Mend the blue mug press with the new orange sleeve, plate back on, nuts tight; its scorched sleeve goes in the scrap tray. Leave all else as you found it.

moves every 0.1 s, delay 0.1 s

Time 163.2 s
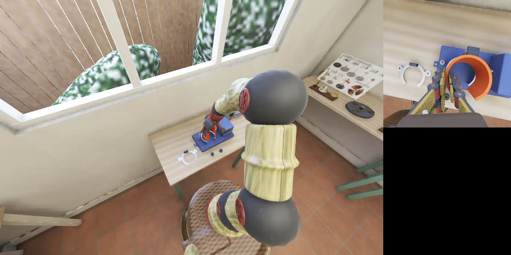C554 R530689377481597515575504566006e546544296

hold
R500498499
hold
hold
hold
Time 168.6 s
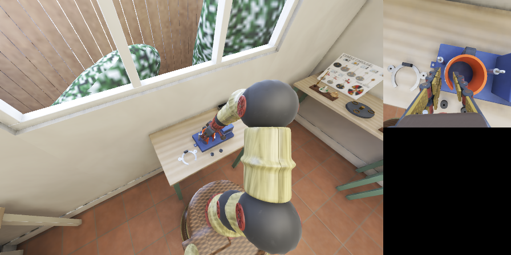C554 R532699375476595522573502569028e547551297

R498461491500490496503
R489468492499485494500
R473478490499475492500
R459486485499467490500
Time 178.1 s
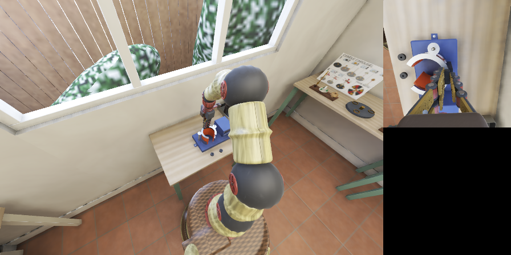C554 R532694395500600501452499588011e541554316

hold
hold
R500499499500500499523
hold
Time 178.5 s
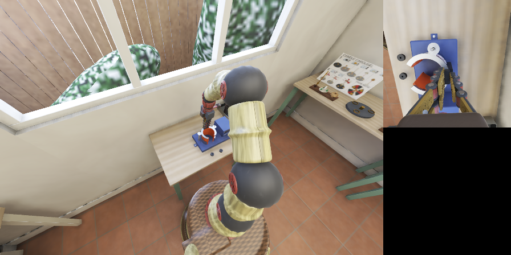C554 R532695395500600501452499588011e540554317

hold
hold
hold
hold
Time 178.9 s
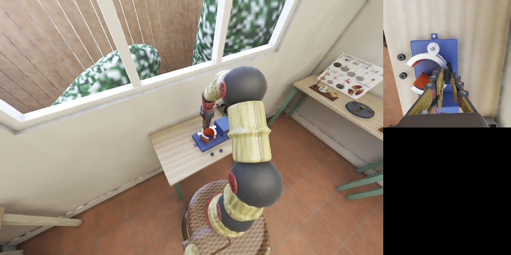C554 R532695395500600500452500588019e540555317

hold
hold
hold
hold
R500489499
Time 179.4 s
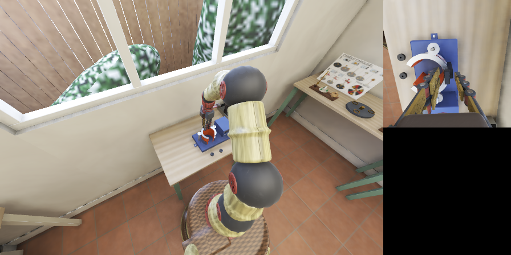C554 R532695395501600500452500588034e540554317

R501480498500500500506
R501476498
R503481496
R508487490500502500500
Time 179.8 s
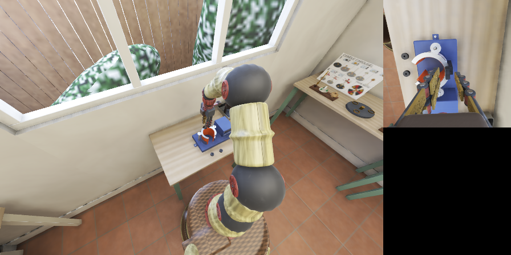C554 R532688394501600501452500588034e541552314

R515493482500503500500
R525496471500506500500
R533497463500508500500
R538499457500509500500
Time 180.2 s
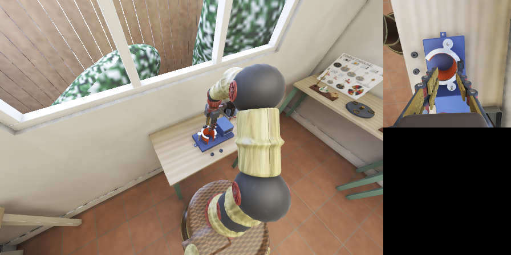C554 R540686385500600501458500591040e544548307

R538501457500510500500
R533510462499510500500
R527520469499509500500
R520534477499507500500
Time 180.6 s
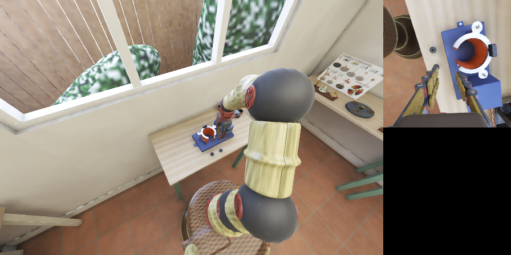C554 R554689370499600501471499596040e549544297

R515544483499506499500
R511548488499504499500
R508545491500503499500
R504534493
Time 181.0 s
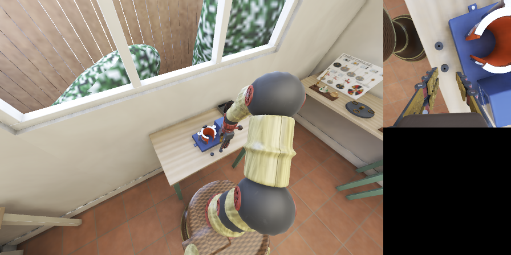C554 R561707363500600499478500598040e552550304

R501522496501501500500
R500509499
R500503498
hold
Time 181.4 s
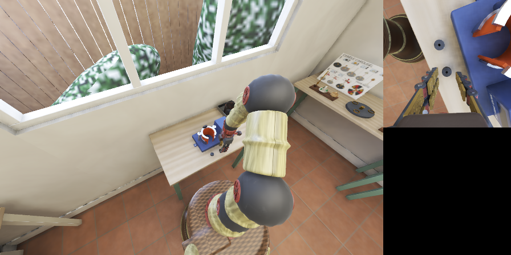C554 R561716362500600500480500598040e554556310

hold
R500504499
R500510498
R500514498
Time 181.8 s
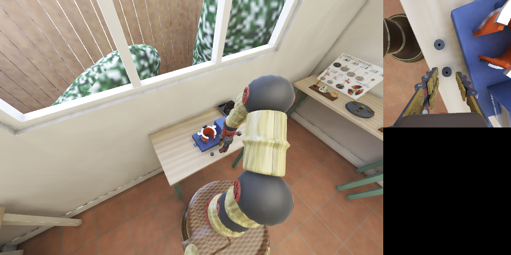C554 R561718362500600500480500598040e554557312

R501514499
R500513498
R500509498
R500504499
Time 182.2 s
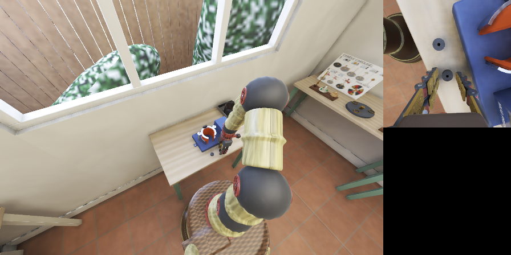C554 R562724361500600500480500598040e555561316

R500500499
hold
R499498499500500500473
hold
R500499499
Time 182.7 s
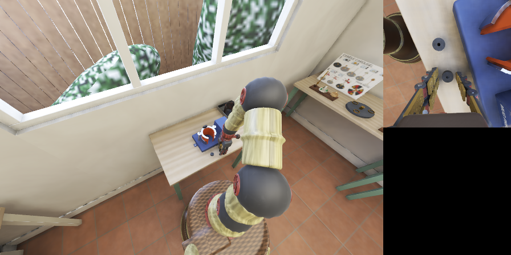C554 R562725362500600500480500598040e555561316

hold
hold
hold
hold
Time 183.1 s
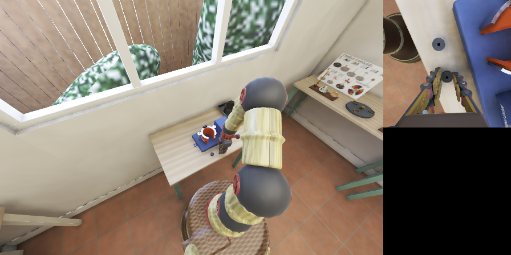C554 R562725362500600500480500598024e555561316

hold
hold
hold
hold
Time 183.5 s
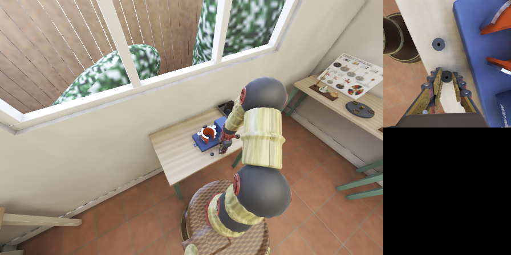C554 R562725362500600500480500598023e555561316

hold
R499488499500496500500
R499477500500491500500
R499461502500485499500
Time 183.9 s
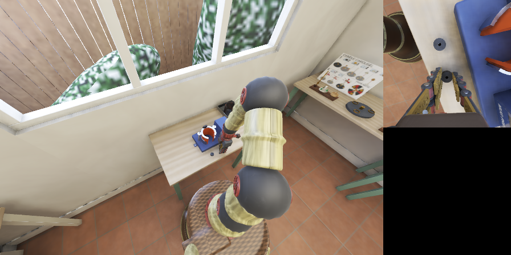C554 R561722361500600500476500597023e555560315

R498451504500481499500
R497442507500478500500
R496441507499477500500
R495444511499476500500
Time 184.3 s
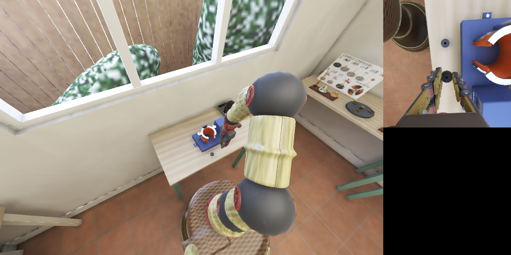C554 R561702364500600501450499586023e553550303

R493450516499476500500
R490463527499475500500
R486476538500473500500
R483489547500472500500
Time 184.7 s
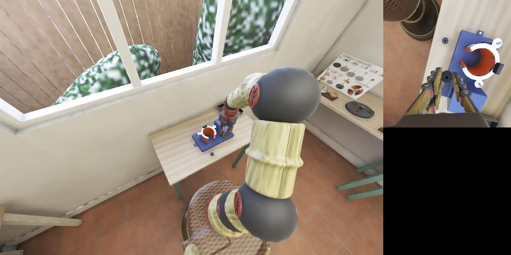C554 R557683374500600500422500563023e550543296

R482495551500473500500
R484499544500477500500
R487500534501482501500
R493504519502489501500
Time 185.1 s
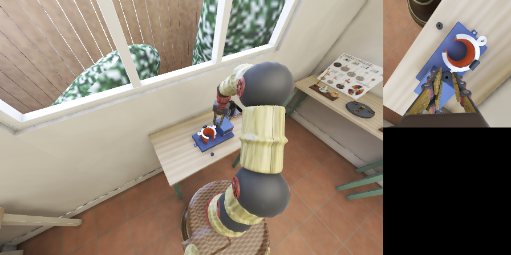C554 R550682392501600499405501531023e548548308

R497507507501495500500
R499510501501498500500
R499511500
R500509499
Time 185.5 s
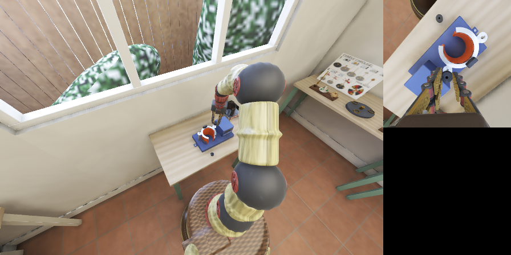C554 R549686397500600500403500523023e548551314

R500506499
R500503499
hold
hold
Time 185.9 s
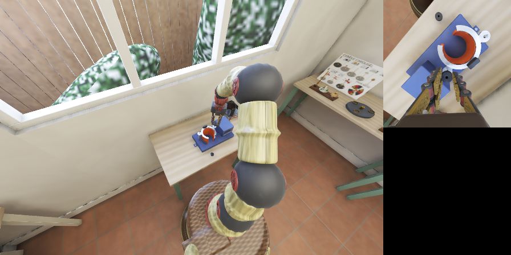C554 R549689397500600500403500523023e548552316

R499498498
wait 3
R500499499
R500500498
R500502498
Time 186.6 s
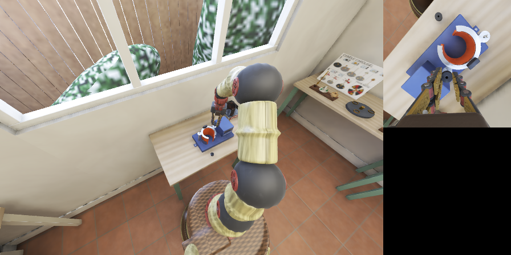C554 R549689397500600500403500523023e548552316

R499504499
R499504499
R500504499
R500503498
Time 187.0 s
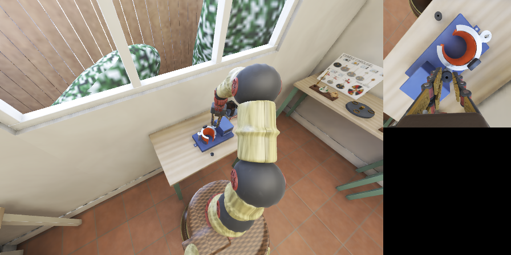C554 R549691396500600500403500523023e548553317

R500504498
R500503499
R500504499
R500504499
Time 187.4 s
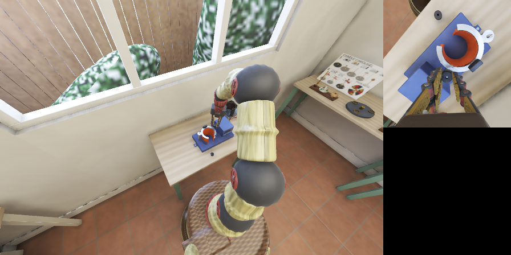C554 R549693396500600500403500523023e548554318

R500498499
hold
hold
hold
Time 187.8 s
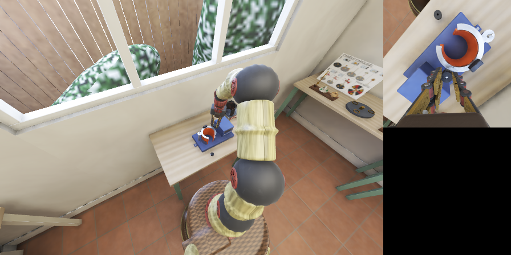C554 R549694397500600500403500523023e548554318

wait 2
R500498499500525500500
R500498499500550500500
R500498498500561500500
R500499498500561500500
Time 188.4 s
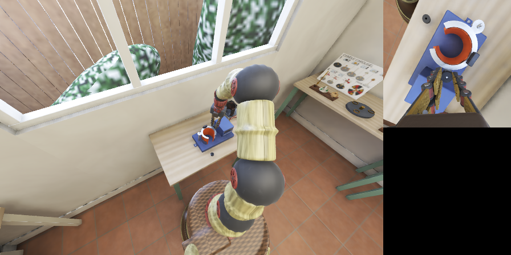C554 R549694396500600500423500564023e548554318

R500499498500561501500
R500499498501561501500
R500499498501562501500
R499499498501562501500
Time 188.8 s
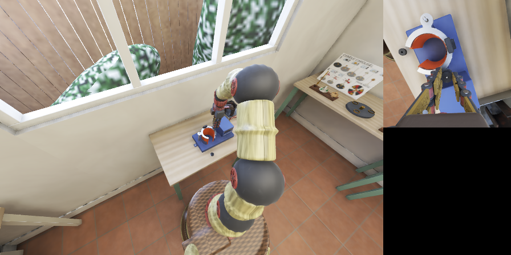C554 R549694396500600500490500600023e548554318

R499499498501562501500
R499499499501562501500
R499499499501561501500
R499499499500561501500
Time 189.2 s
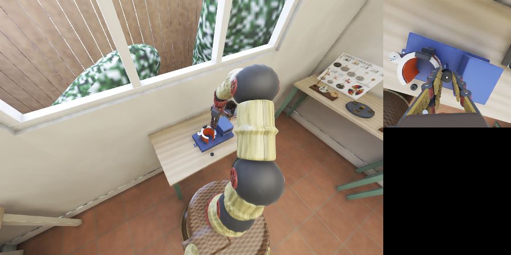C554 R549694396500600500580500561023e547554318

R499499499500562501500
R499499499501562501500
R499499499501562501500
R499499499501561501500
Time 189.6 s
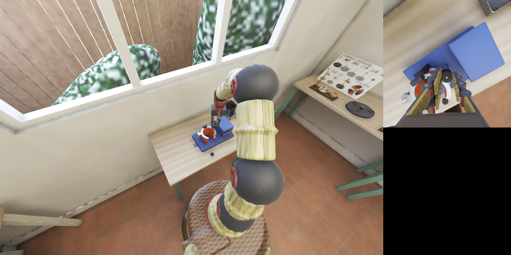C554 R549694396501600500599499487023e547554318

R499499499501561501500
R499499499501562501500
R499499500501562501500
R500499500502562501500
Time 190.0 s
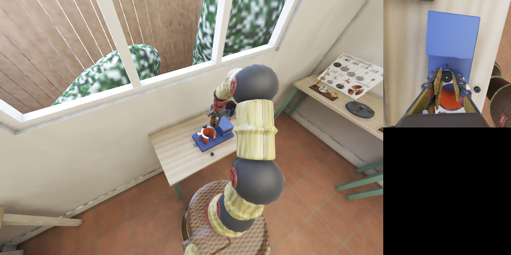C554 R549694396501600499552499414023e547554319

R500499500502561501500
R500499499502561501500
R500499499502562501500
R500499499501561500500
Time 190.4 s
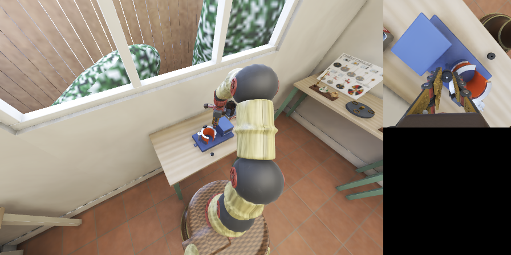C554 R549694396500600499455499411023e548554319

R500499499501557500500
R500499499501550500510
R500499499501536500500
R500499499501521500500
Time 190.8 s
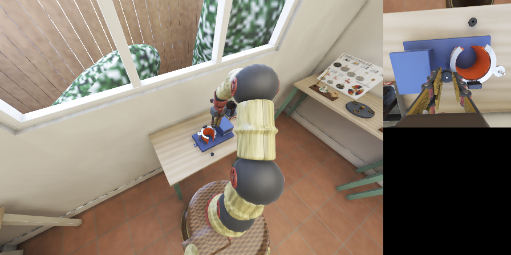C554 R549694396500600500408500461023e548554319

R500499499500510500500
R500498499500503500500
R500498499
hold
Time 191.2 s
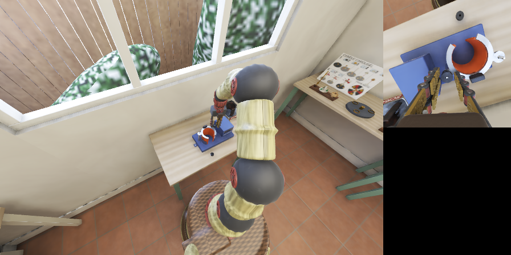C554 R549694397500600500402500481033e548554318

hold
hold
R500498499500475500500
R500498499500450499500
R500498499500439499500
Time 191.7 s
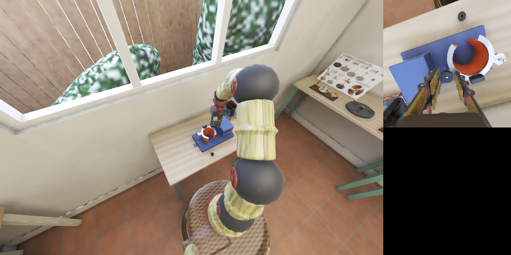C554 R549694396500600500405500468033e548554318

R499499498500439499500
R499499498500439500500
R500498498500438500500
R500498499500438499500
